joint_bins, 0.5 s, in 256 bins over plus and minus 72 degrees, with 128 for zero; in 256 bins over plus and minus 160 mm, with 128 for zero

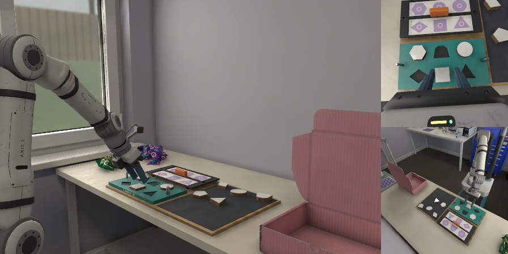R joints -18 4 124 -27 28 45, 532 101 62, 49 -7 -87, -11 -99 1, 49. Torso joints 226. Camera -224 -756 417, 76 63 -16, 64 -77 -1

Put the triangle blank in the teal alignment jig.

159 129 123 172 124 52 127 128
